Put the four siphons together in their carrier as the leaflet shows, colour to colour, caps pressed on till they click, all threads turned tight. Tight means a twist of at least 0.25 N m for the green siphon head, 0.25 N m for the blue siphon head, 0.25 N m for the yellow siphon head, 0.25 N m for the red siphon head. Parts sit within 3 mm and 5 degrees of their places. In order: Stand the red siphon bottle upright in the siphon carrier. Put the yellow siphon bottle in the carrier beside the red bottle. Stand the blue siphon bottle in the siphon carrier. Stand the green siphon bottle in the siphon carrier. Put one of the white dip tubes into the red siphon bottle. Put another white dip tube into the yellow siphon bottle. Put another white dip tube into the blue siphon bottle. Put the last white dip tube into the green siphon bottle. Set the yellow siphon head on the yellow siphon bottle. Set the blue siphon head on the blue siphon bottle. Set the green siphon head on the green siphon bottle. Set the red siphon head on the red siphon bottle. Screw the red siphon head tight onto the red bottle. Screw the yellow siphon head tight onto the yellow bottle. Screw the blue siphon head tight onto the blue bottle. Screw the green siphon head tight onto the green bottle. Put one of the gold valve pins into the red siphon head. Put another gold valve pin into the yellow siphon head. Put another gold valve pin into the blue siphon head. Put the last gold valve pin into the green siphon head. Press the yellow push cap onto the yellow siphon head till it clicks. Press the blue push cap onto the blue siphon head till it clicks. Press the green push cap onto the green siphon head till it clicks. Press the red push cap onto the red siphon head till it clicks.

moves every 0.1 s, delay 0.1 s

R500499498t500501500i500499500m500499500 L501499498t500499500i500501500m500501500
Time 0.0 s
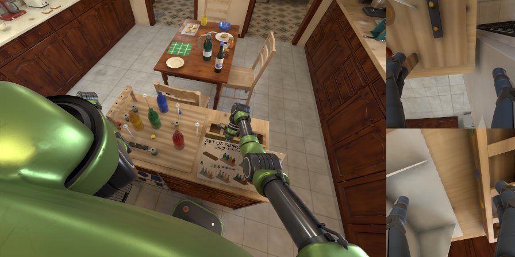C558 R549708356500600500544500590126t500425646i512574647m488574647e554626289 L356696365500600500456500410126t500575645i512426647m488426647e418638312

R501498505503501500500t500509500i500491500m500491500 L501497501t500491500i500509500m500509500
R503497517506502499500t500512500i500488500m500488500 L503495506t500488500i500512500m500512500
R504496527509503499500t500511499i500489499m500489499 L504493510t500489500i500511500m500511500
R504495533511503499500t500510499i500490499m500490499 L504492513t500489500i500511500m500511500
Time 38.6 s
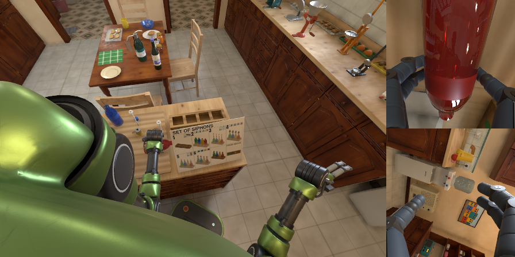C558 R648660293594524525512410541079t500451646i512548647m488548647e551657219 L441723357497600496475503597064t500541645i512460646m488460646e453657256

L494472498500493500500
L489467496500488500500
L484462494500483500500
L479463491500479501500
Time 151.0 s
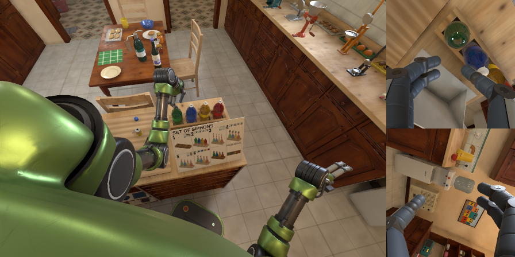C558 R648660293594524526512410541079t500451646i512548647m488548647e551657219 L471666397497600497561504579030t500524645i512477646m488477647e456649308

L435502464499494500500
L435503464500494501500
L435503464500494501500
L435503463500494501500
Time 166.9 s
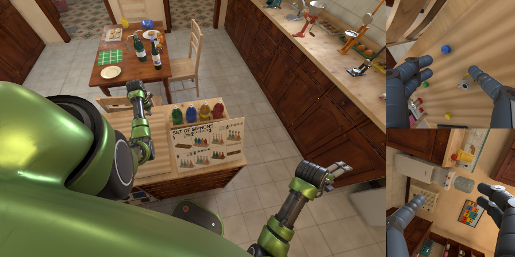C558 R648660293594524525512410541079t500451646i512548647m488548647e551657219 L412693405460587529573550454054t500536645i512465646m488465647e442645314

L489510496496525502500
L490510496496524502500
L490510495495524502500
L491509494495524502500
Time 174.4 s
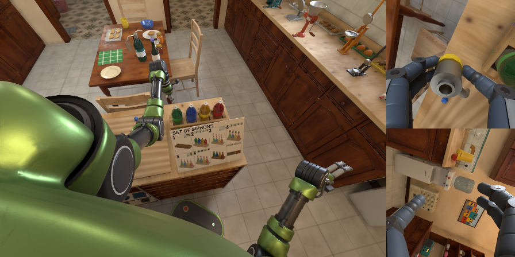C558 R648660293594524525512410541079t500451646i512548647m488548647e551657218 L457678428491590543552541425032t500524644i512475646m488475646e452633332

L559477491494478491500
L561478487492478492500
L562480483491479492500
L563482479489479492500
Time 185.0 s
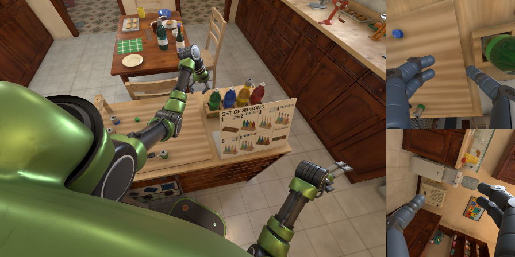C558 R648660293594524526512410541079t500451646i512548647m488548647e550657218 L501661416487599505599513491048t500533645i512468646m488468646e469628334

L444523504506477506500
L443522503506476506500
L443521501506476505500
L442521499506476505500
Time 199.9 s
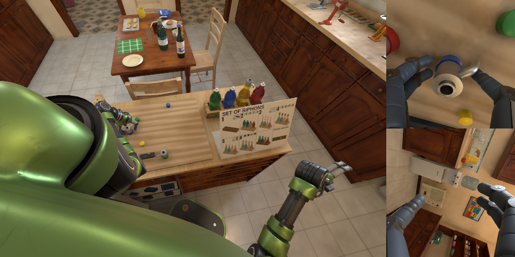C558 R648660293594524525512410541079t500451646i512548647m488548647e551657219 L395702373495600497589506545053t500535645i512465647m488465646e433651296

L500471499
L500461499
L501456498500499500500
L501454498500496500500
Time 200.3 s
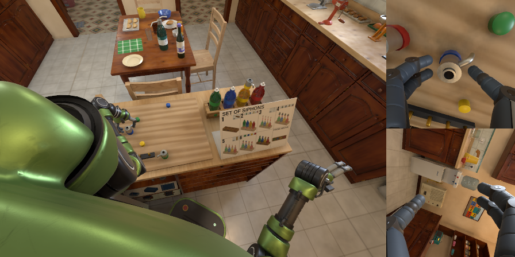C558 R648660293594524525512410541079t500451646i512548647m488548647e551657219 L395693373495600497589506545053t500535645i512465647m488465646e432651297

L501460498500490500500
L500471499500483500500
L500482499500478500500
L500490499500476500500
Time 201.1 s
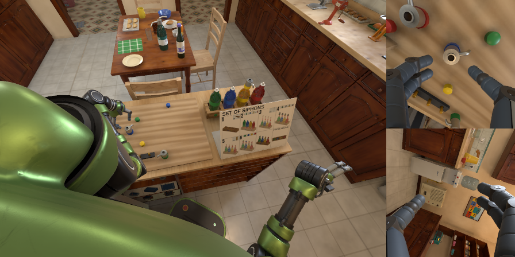C558 R648660293594524525512410541079t500451646i512548647m488548647e551657219 L395680373496600495564506577053t500535645i512465647m488465646e433651296

L500497499501474500500
L500497499501474500500
L500498499500474500500
L500499499500474500500
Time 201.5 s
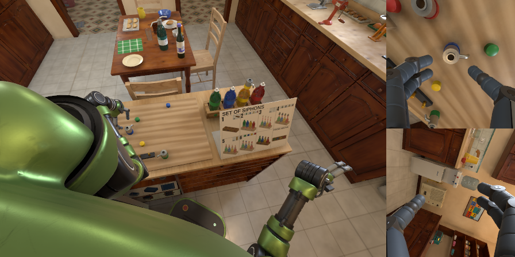C558 R648660293594524525512410541079t500451646i512548647m488548647e551657219 L395679373498600495539506592053t500535645i512465647m488465646e435652294

L500500499500474500500
L500500499500474500500
L500502499500475500500
L500505499500477501500
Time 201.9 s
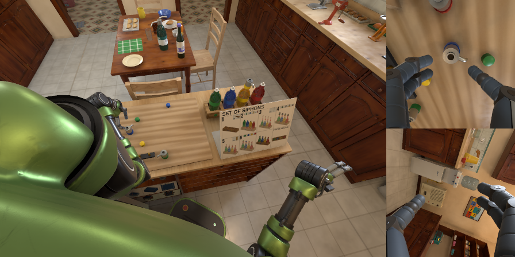C558 R648660293594524525512410541079t500451646i512548647m488548647e551657219 L395679373500600494511506599053t500535645i512465647m488465646e437653292

L500511499501482501500
L500519499501488501500
L500520499
L500514499
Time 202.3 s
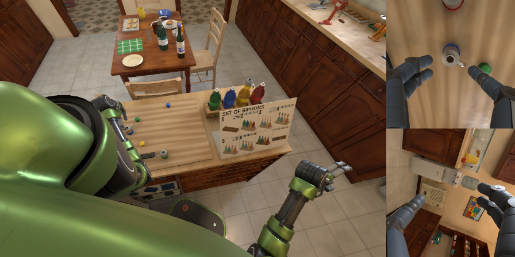C558 R648660293594524525512410541079t500451646i512548647m488548647e551657219 L395684373500600494491506599053t500535645i512465647m488465646e439654290

L500507499
L500502499500500500500
hold
hold
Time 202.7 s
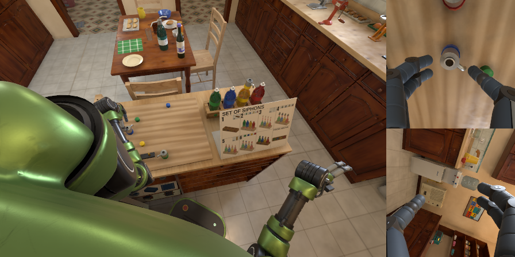C558 R648660293594524525512410541079t500451646i512548647m488548647e551657219 L395687373500600494490506599053t500535645i512465647m488465646e440654289

L500507498500496500500
L500515497500492500500
L500525497500492500500
L500531498
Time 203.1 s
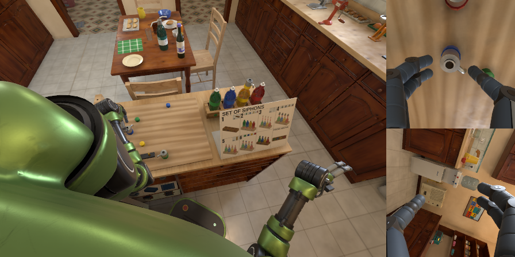C558 R648660293594524525512410541079t500451646i512548647m488548647e551657219 L395689373501600494485506599053t500535645i512465647m488465646e441655288

L500532498
L501530498
L501522498
L500514499
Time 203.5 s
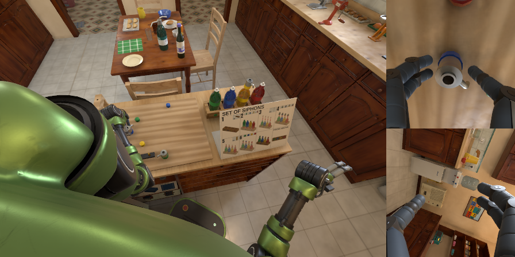C558 R648660293594524525512410541079t500451646i512548647m488548647e551657219 L395700373501600494482506598053t500535645i512465647m488465646e442655286

L500507499
hold
hold
hold
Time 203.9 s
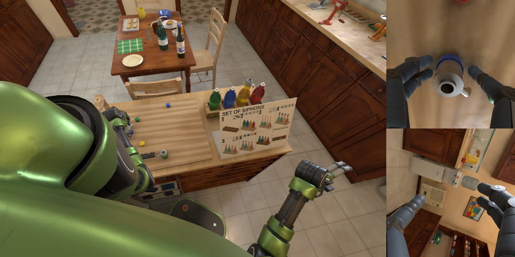C558 R648660293594524525512410541079t500451646i512548647m488548647e551657219 L395702373501600494482506598053t500535645i512465647m488465646e442655285

hold
Lt500495500i500505500m500505500
hold
Li500505500m500505500
Lt500496500i500505500m500505500
Lt500496500i500505500m500505500
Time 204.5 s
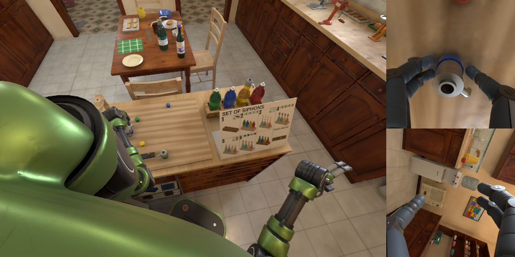C558 R648660293594524525512410541079t500451646i512548647m488548647e551657219 L395702373501600494482506598045t500531645i512469647m488470647e442655285

Lt500496500i500505500m500505500
Lt500496500i500505500m500505500
Lt500501500i500505500m500499500
Lt500499500i500501500m500501500
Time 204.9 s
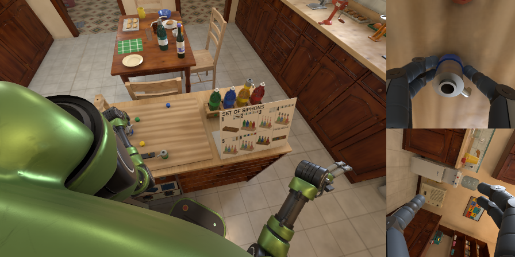C558 R648660293594524525512410541079t500451646i512548647m488548647e551657219 L395702373501600494482506598036t500528645i512475647m488474647e442655285

Lt500491498i500506498m500507498
Lt500483494i500511496m500513496
Lt500484495
L500492499i500511497m500512497
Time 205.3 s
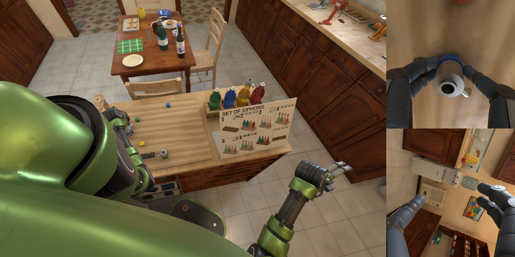C558 R648660293594524525512410541079t500451646i512548647m488548647e551657219 L395702373501600494482506598034t500526645i512476646m488475646e442655285

L500480499i500512497m500513497
L508466501500502500500
L521456505500505500500t500485495i500513496
L538453509500510500500t500484495i500514496m500514496
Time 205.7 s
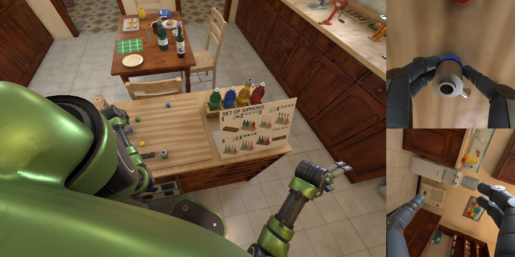C558 R648660293594524525512410541079t500451646i512548647m488548647e551657219 L395698373501600494483506598033t500525644i512476646m488475647e442655286

L552457512500514500500t500482494i500516495m500516495
L562464514500517500500t500480493i500517494m500517494
L566469515500519499500i500517495
L568471516500519499500m500517495
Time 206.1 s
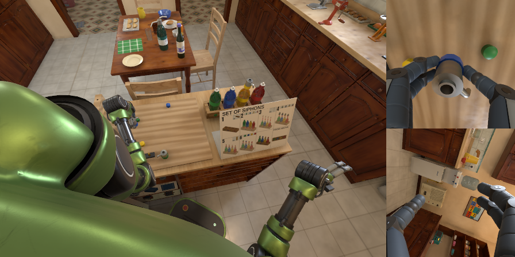C558 R648660293594524525512410541079t500451646i512548647m488548647e551657219 L410684377499600494496506600032t500525644i512476646m488475646e444655288

L569472516500519499500
L569473516500519499500
L569473516500519499500
L569473516500519499500
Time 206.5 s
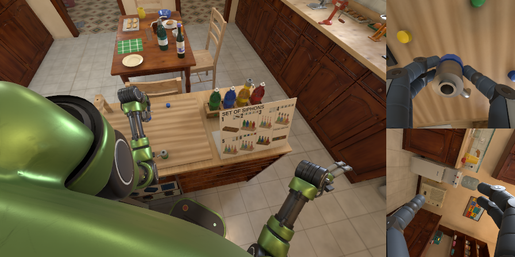C558 R648660293594524525512410541079t500451646i512548647m488548647e551657219 L431675382498600494517506598032t500525644i512476646m488475646e447654292

L569473516500519500500
L569473516500519500500
L569473516500520499500
L569473516500520499500
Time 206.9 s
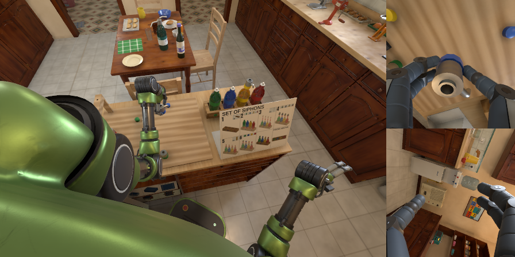C558 R648660293594524525512410541079t500451646i512548647m488548647e551657219 L454667388497600495538506592032t500525644i512476646m488475646e451652299

L569472516500519499500
L569472516500519499500
L568472516500519500500
L568473516500519500500
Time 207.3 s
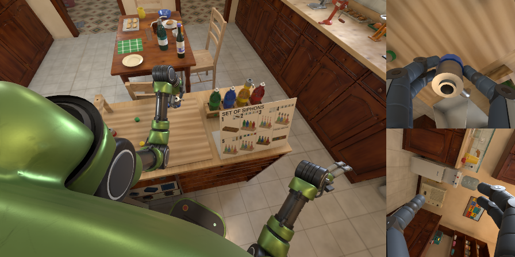C558 R648660293594524525512410541079t500451646i512548647m488548647e551657219 L476659394496600495557506582032t500525644i512476646m488475646e458648310

L569473516500519499500
L569473516500519499500
L569472516501519499500
L569473516501520499500
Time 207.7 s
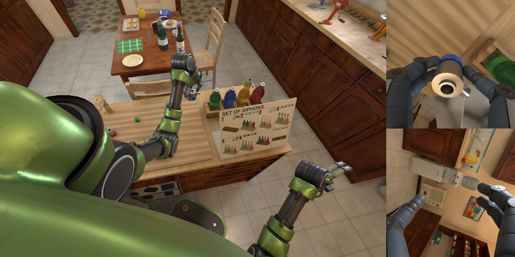C558 R648660293594524525512410541079t500451646i512548647m488548647e551657219 L498650400495600496573507568032t500525644i512476646m488475646e467640320

L569474516501520499500
L569476516500520500500
L570479516500520500500
L571483516500520499500
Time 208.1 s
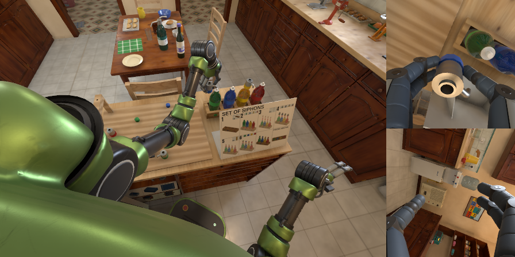C558 R648660293594524525512410541079t500451646i512548647m488548647e550657218 L520642405494600497586506550032t500525644i512476646m488475646e479630330

L572488517501520499500
L569494516501519499500
L563501515501517499500
L548511511500513499500
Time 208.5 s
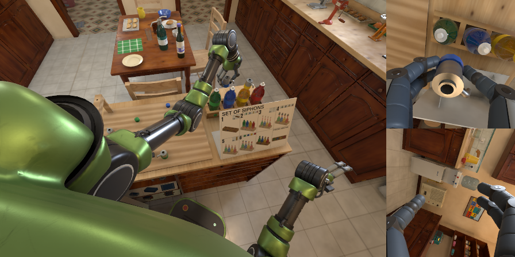C558 R647660293594524525512410541079t500451646i512548647m488548647e550657218 L543638411493600498595507529032t500525644i512476646m488475646e491614337

L528520506501508499500
L512522502
L502516500
hold
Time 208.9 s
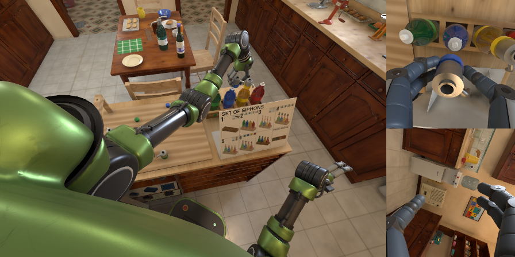C558 R647660293594524525512410541079t500451646i512548647m488548647e550657218 L555643414494600499598507518032t500525644i512476646m488475646e496605340

hold
hold
hold
hold
R499499499
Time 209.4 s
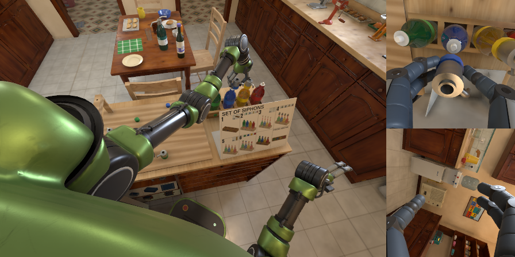C558 R647660293594524525512410541079t500451646i512548647m488548647e550657218 L556646415494600499598506518032t500525644i512476646m488475646e496606340

hold
L498499499
hold
L498499499
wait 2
L498498511499500500500
L497499521
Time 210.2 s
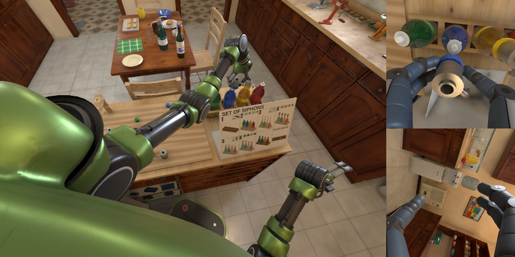C558 R647660293594524525512410541079t500451646i512548647m488548647e550657218 L555646415494600499598506518032t500525644i512476646m488475646e496606340

L497502520
L498507511
L499513503
L499516500
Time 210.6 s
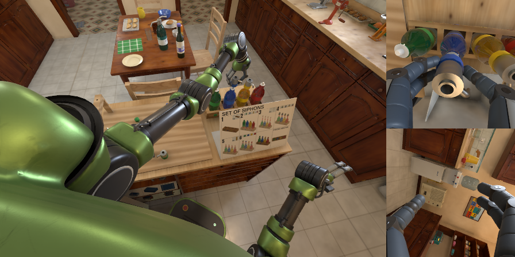C558 R647660293594524525512410541079t500451646i512548647m488548647e550657218 L555647420494600498598506518032t500525644i512476646m488475646e497598344

L498518498
L498517498
L498514499
L499510499
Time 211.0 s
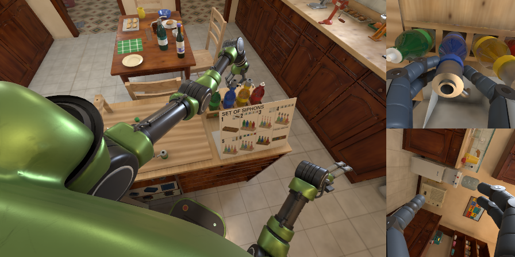C558 R647660293594524526512410541079t500451646i512548647m488548647e550657218 L555653421494600498598506518032t500525644i512476646m488475646e497598344

L499507499
hold
L499501498
hold
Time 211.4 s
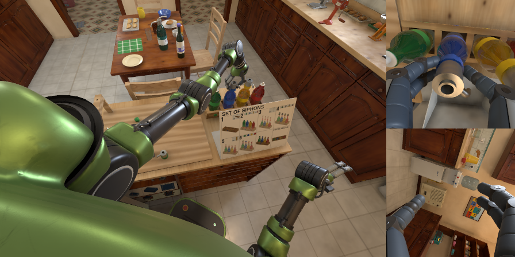C558 R647660293594524525512410541079t500451646i512548647m488548647e550657218 L555656421494600498598506518032t500525644i512477646m488475646e497598344

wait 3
L498500498
hold
hold
Lt500485496i500513496m500513497
Lt500495499i500504499m500504499
Lt500501500i500499500m500499500
Lt500502500i500498500m500498500
Lt500503500i500497500m500497500
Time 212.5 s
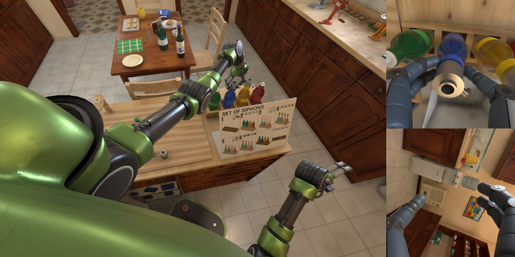C558 R647660293594524526512410541079t500451646i512548647m488548647e550657218 L555656421494600499598506518036t500528645i512475647m488474646e497598344

L498500498500500501500t500503500i500496500m500496500
Lt500508500i500491500m500492500
hold
Lt500504500
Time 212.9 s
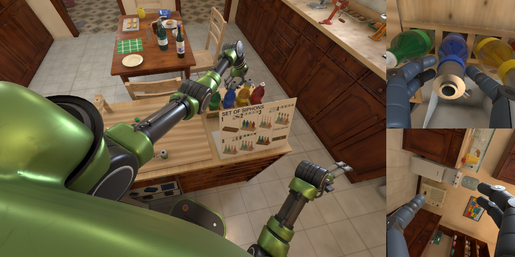C558 R647660293594524525512410541079t500451646i512548647m488548647e550657218 L555656421493600498598507518048t500533645i512469647m488468647e497598344

hold
L499497498t500500501
L499492498
L499485498
L499475498
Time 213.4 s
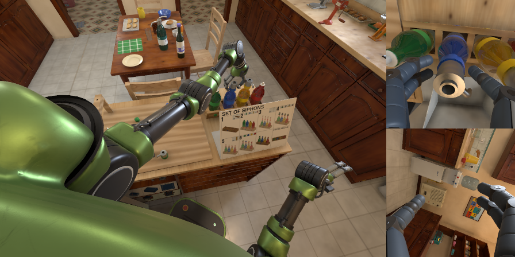C558 R647660293594524525512410541079t500451646i512548647m488548647e550657218 L555656421493600499598507518053t500536646i512466646m488466646e497598344

L499468498
L499468498
L499473498
L499482498
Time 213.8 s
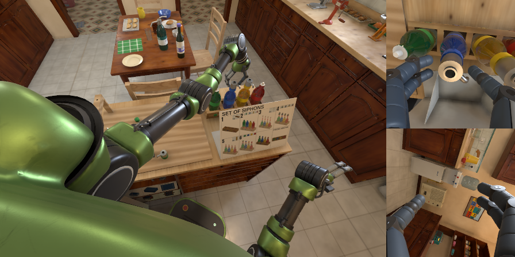C558 R647660293594524525512410541079t500451646i512548647m488548647e550657218 L555647421493600499598507518053t500536646i512466646m488466646e497597344

hold
hold
hold
hold
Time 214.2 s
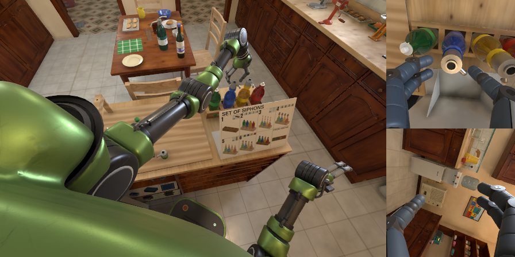C558 R647660293594524525512410541079t500451646i512548647m488548647e550657218 L555643421493600498598507518053t500536646i512466646m488466646e497596344

hold
R499495499e501497502 L498495499e500495501
R499489499e501490502 L498489499e500488501
R499481499e501482502 L498480499e500480501
R499473499e502476502 L499472498e500473501
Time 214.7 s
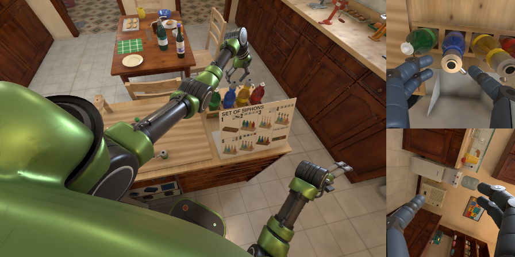C558 R647659293594524526512410541079t500451646i512548647m488548647e550657218 L555643421493600499598507518053t500536646i512466646m488466646e497596344

R499467499e502473503 L499467498e501470501
R499468499e502472503 L499468498e501469501
R500470499e502472502 L499470498e501469501
R500470499e502472502 L499470499e500469501
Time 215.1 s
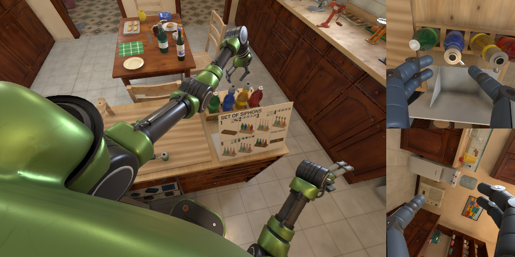C558 R647658293594524526512410541079t500451646i512548647m488548647e550657219 L555641421493600499598507518053t500536646i512466646m488466646e497596344

R500472499e501472502 L499472499e500470501
R499471499e501473502 L499471499e500470501
R499473499e501473502 L499473498e500471501
R499474499e501473501 L499474498e500471501
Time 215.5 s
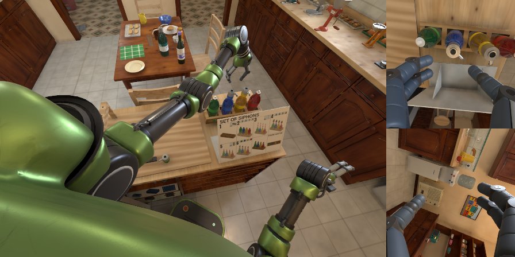C558 R647658293594524525512410541079t500451646i512548647m488548647e550657219 L555641421493600499598507518053t500536646i512466646m488466646e497596344

R499474499e501473501 L499474498e500471501
R499474499e501473501 L499474499e500471501
R499475499e501473501 L498475499e500471501
R499480499e500474500 L498480499e500473501
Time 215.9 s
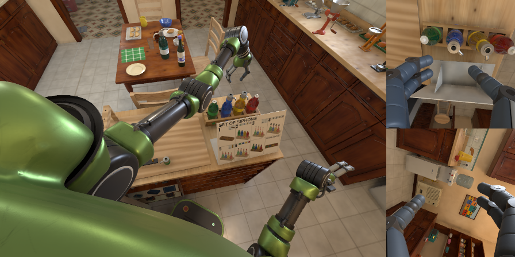C558 R647658293594524526512410541079t500451646i512548647m488548647e550657219 L555641421493600499598507518053t500536646i512466646m488466646e497596344

hold
L499494498
hold
hold
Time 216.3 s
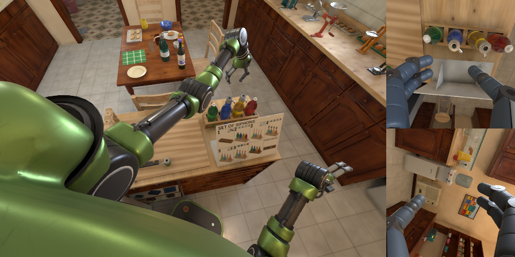C558 R647660293594524525512410541079t500451646i512548647m488548647e550657218 L555643421493600498598507518053t500536646i512466646m488466646e497597344

L496494493501502500500
L491492485501503500500
L481500469501505500500
L473511456500507500500
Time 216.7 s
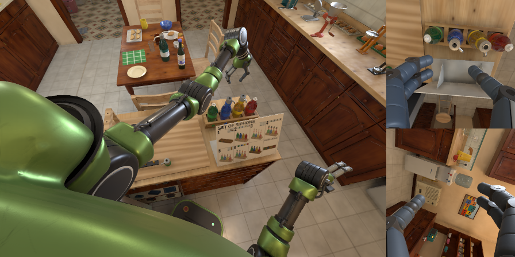C558 R647660293594524525512410541079t500451646i512548647m488548647e550657218 L554642419493600499598507517053t500536646i512466646m488466646e496600343

L466521446
L462525443
L460528443500499500500
R499499500 L458529444499495500500
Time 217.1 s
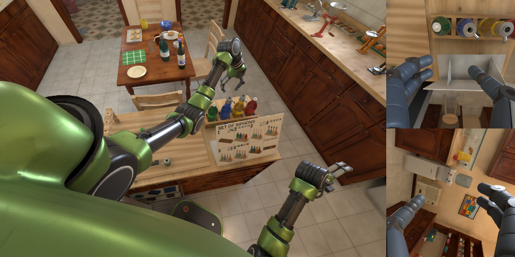C558 R647660293594524526512410541079t500451646i512548647m488548647e550657218 L545647405493600500599506511053t500536646i512466646m488466646e490621333

L457529445499491500500
L456529446499489500500
L454529448499490500500
L453528449499492500500
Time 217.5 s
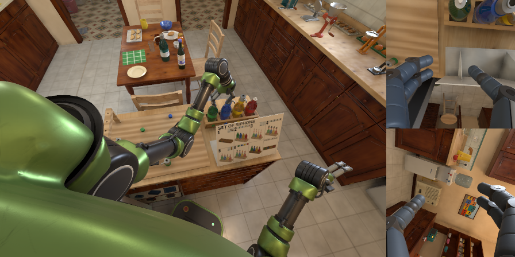C558 R647660293594524526512410541079t500451646i512548647m488548647e550657218 L532656387494600500598506518053t500536646i512466646m488466646e480639317

L452528451
L451529452500495500500
L451531455500495500500
L451533457500495501500
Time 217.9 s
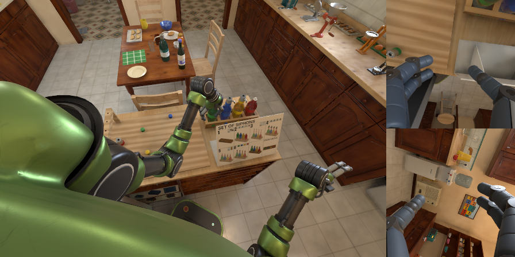C558 R648660293594524526512410541079t500451646i512548647m488548647e550657219 L517666371494600499597506525053t500536646i512466646m488466646e468651300

L450536460499495501500
L450538461
L450539463500502500500
L450539465500509500500
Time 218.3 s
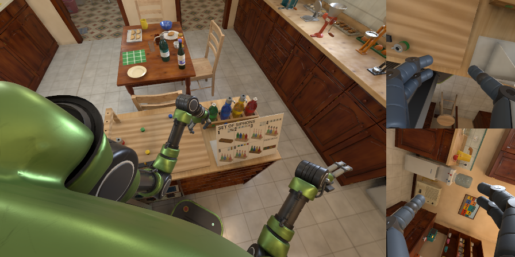C558 R648660293594524526512410541079t500451646i512548647m488548647e551657219 L501677358494600499595506531053t500536646i512466646m488466646e458656281

L451539468500516500500
L453538470500521500500
L455536473500524500500
L456535475500525500500
